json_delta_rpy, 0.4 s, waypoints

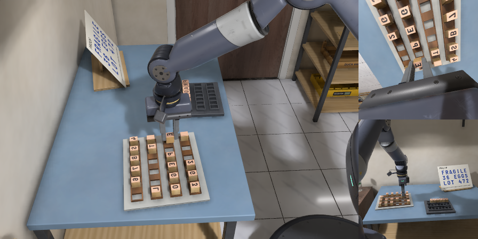R 625 36 66, -1 0 -100, 91 42 -1, 21. Camera 406 643 698, 22 -71 -67, -96 -29 -1

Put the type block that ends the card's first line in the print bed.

{"arm": {"position": {"x": -0.8, "y": -135.3, "z": 9.2}, "rotation": {"roll": 0.3, "pitch": 0.2, "yaw": -4.4}, "grip": 0.10}}
